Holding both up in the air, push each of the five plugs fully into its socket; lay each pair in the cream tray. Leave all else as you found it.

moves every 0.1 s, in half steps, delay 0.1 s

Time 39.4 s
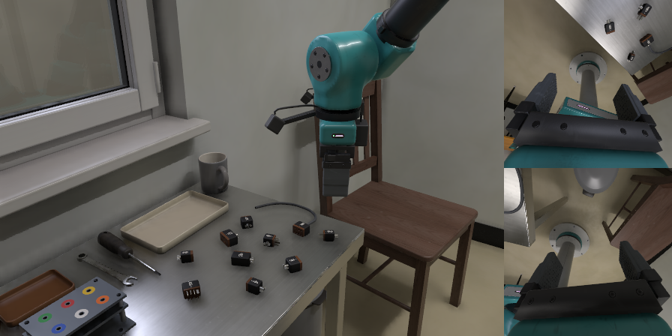C524 R557606526499600500514500599094 L531585417500600500513500599094

hold
R496498489500494500500 L496502503500504500500
R490492475500486500500 L490508506500510500500
R478484449500470500500 L480516513500520500500
R467476423499454502500 L471524519502530501500
R461472407499444502500 L466528523502536501500
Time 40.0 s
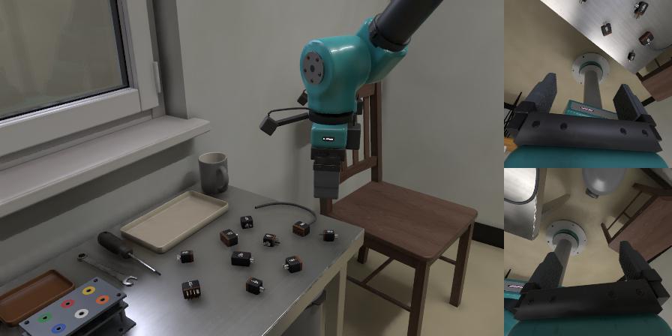C524 R553604518499600500497500600094 L528587419500600500524500597094

R458470399497440501500 L463530526501538503500
R457468398497440501500 L463530526501538503500
R457468398499440502500 L463530526501540503500
R458468399499440502500 L463530526501540503500
R459470402499442502500 L463530524501538503500
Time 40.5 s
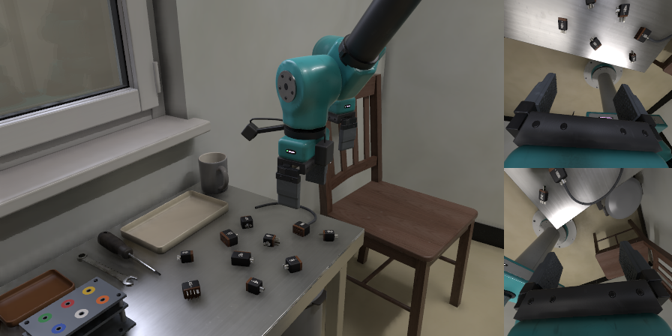C524 R542595490498600498445500583094 L518596426499600501557500582094

R465476418499452502500 L470526521501532503500
R476484444499468502500 L479516514502520501500
R488492470500482500500 L489508508502510501500
L495502502
hold
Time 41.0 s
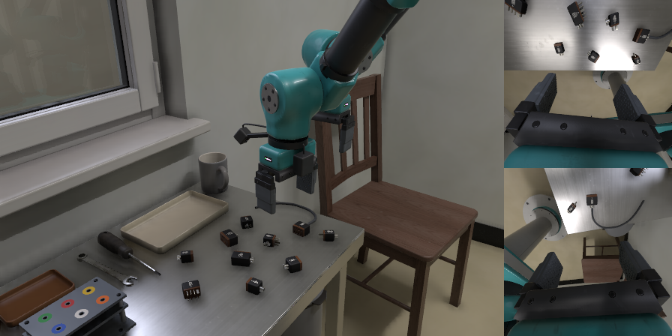C524 R535590474498600498420500560094 L512600430498600503573500568094

L500500500500500500500
hold
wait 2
R487510496496502503462 L492512503503510499470
R470522492496506504500 L481526506509524500500
R450538489494510508500 L466546510516538499500
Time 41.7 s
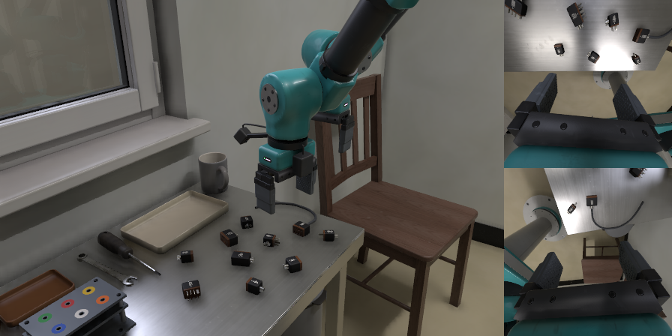C524 R534591474497600497421500561091 L511601430498600504575499566088

R439548483493512510500 L458556513521550499500
R433554482492512512500 L455562514521554502500
R433552482492512512500 L455558514522552504500
R435550483492514512500 L455558514521552506500
R435550483490514511500 L457556514522550509500
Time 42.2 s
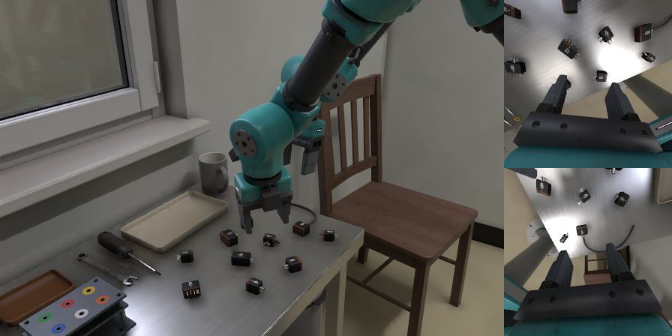C524 R518603470488599491428497569056 L500616433503598522596491526064

R433554482490512511500 L457558514524550510500
R428556482489512513500 L463550511522544511500
R419562480488516514500 L470540507516534508500
R417564479487516513500 L481522506511522505500
R417564479487516513500
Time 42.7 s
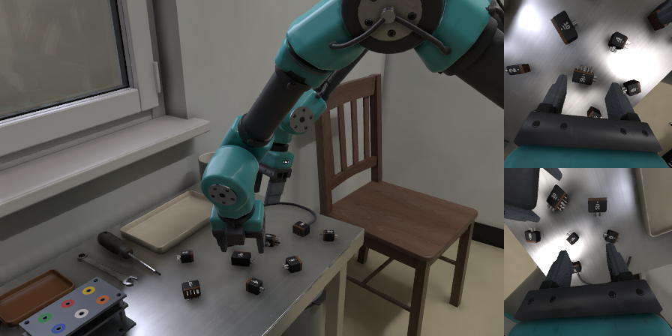C524 R498618465476596484438497578056 L490630436508592538599498484064

R428554482488514510500
R451538487492508507500
R470522492495504506500
hold
hold
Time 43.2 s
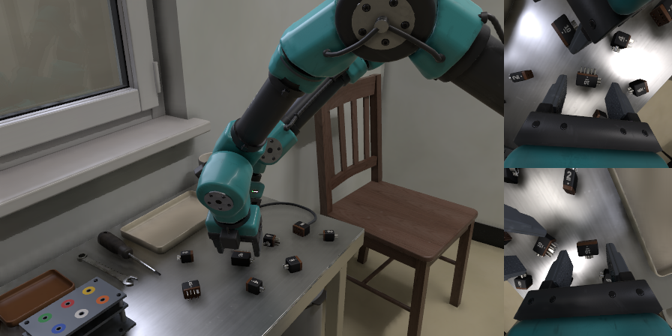C524 R482631461467592478446500584056 L489631437508592539598500480064

hold
hold
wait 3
R502510501500502500500 L501512498
R503520499500504500500 L501524498500498500500
R503532499500504500500 L504534497
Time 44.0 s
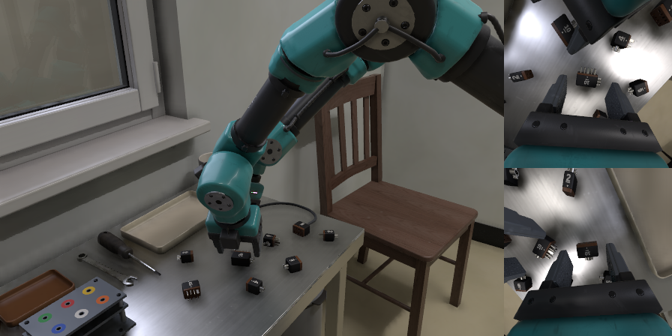C524 R482631461466592478446500584056 L489632437508592539598500480064

R504534500500504500500 L504536497
R504528500 L501528498
R503516499500500500460 L500518500500498500460
R500508500500500500460 L499508502500498500460
R499504502500500500460 L500504500500500500460
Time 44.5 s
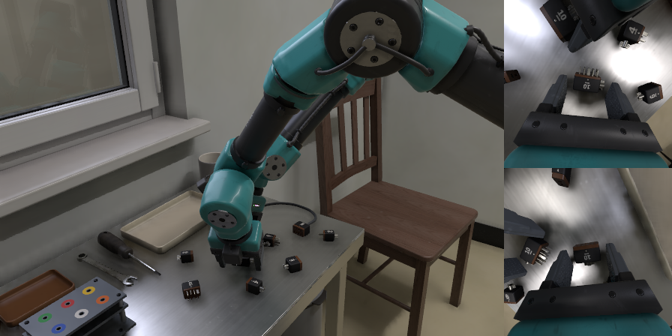C524 R483639461466592479448500586052 L490639436508592540598500481060

R500502500500500500460 L500502500500500500460
R500500500500500500490 L500502500500500500490
R500500500500500500490 L502502501500500500490
R500500500500500500490 L502502501500500500490
hold
L500502500
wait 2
R498490499 L500488500
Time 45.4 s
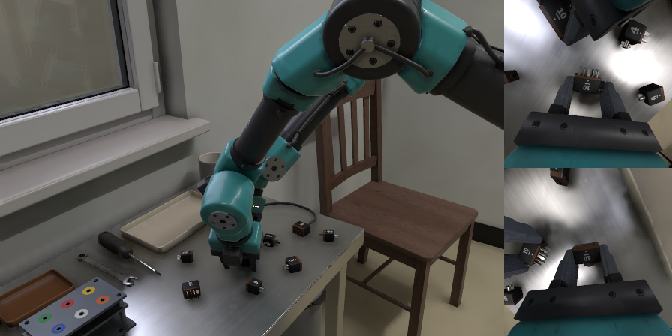C524 R483639461466592479448500586037 L490640436508591540598500482045

R500478500 L499472502501498498500
R502464501498494504500 L501456507508486488500
R500456504495488506500 L501446512515470474500
R500462509490480511500 L499448515520456459500
R503470513486472515500 L500458522524448447500
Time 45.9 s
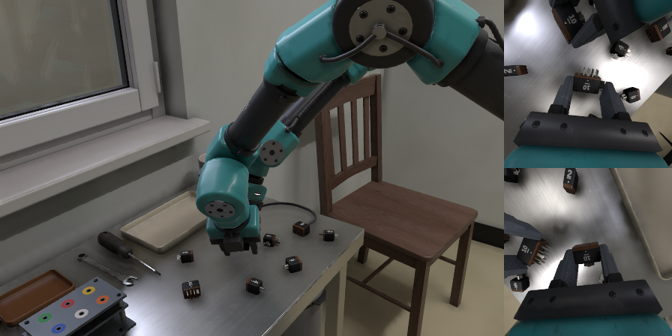C524 R483631461463590475443500582037 L490630438512587548599487497045

R505478512483468521500 L499464524526448439500
R503476513482466522500 L500464522526452435500
R502476514483466525500 L498462521523454431500
R504476515481466529500 L498460521519458425500
R505474516482466531500 L497458523518460418500
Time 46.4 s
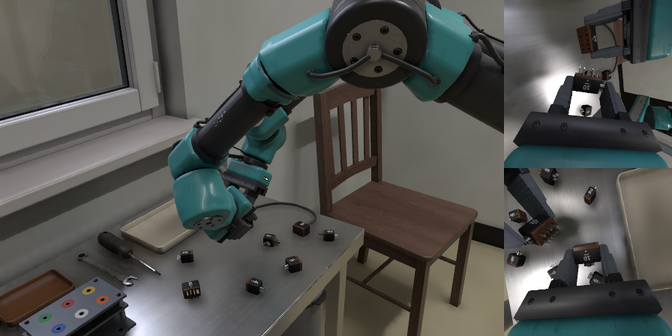C524 R484625465457576451422496562037 L490619444528562574568433530045

R505472518480466535500 L497456523517464408500
R504470520480466539500 L497452523515470402500
R505472521480468541500 L497452523512478399500
R505470521481470544500 L497452523511486396500
R507470521481472544500 L497452521510496394500
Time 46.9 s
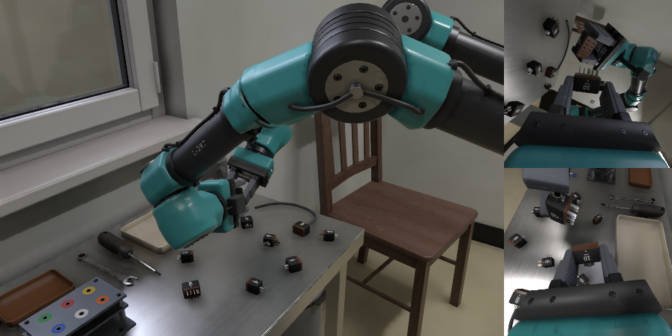C524 R485617470454550427411474539037 L489607451541520589483406529045

R507472521481476542500 L495452520509502395500
R505478512486482533500 L496458518507508410500
R503484504491490522500 L496468516507514423500
R501488494495496511500 L498484517505512449500
R500492491 L501498516503506477500
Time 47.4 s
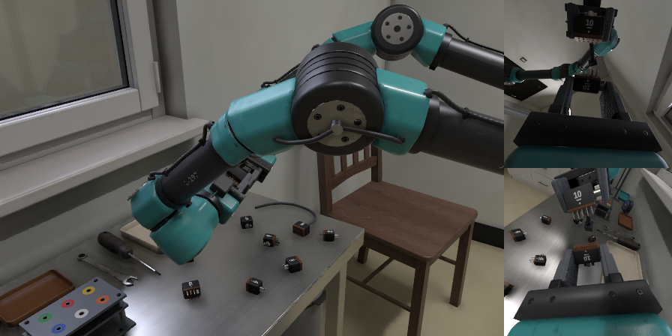C524 R487611473455527415417452529037 L488596456545477586420447528045

R498496490 L503504513
R498498495 L501504507501500498500
L500502504
hold
hold
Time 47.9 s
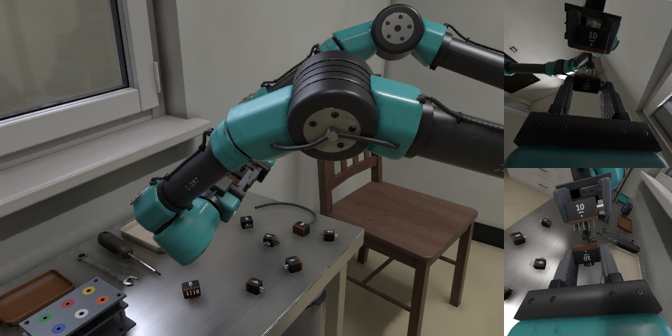C524 R486610471455526415417452529037 L488596458545473585417452528045

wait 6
R501498498 L500502500
R501496498 L499504502
R501492498 L498506504
R502490496 L498508504
R501492494 L500508504
R500494496500498500500 L500506504
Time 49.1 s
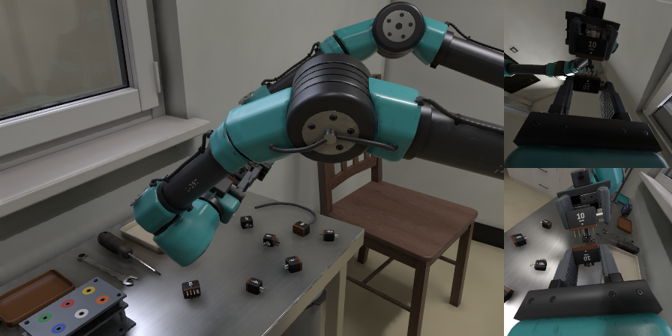C524 R487608471455526415417452529037 L488598459545473585417452528045

R500496496 L500504504
R500496496 L500504504
R501496494 L499504506
R501494494 L499506506
R502492492 L499506506497498501500
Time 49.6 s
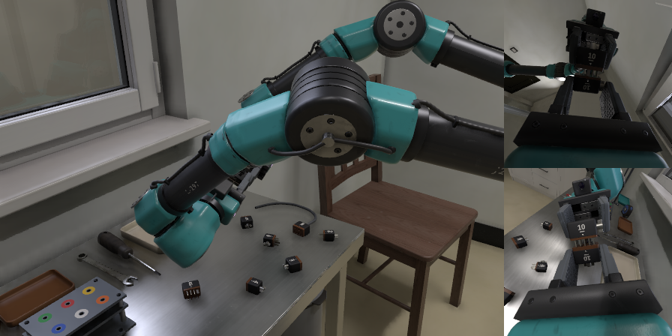C524 R487608470455527415417452528037 L488599460545473585417452528045

R502492492497498501500 L499506506
hold
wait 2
R502492492 L499506506
R503492490 L501508507
R502490487 L500510509
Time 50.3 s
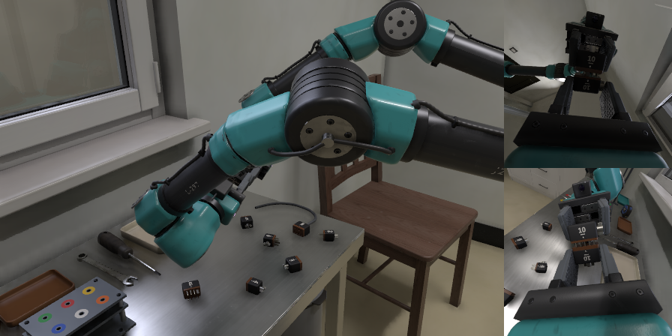C524 R487607469455527415417452529037 L488599460545473585417452528045

R501488485 L498510513496498503500
R502484483495496502500 L497512514
R503484479 L498514517495496502500
R504484478495494502500 L498516517
hold
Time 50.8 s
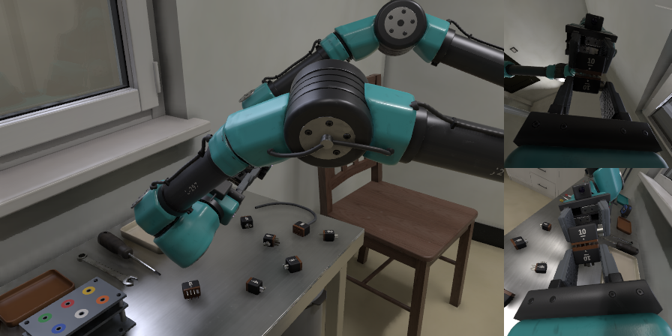C524 R487607469454527415418452529037 L488600461545473585417452529045

R503484481 L499512515
hold
R503486481
R502488483 L499510511
R502490487497496501500 L501506507497498501500
R502494492 L500502504
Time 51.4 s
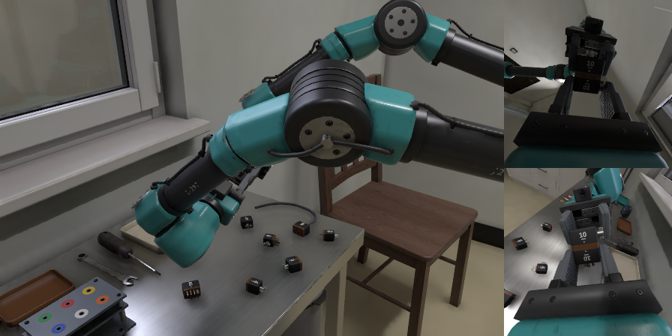C524 R487607469455527415417452529037 L488600461545474586417452528045

R500498496500498500500 L500500500499500502500
R500502500 L501500498502500501500
L501498498
R501502503
R499502502 L501496498
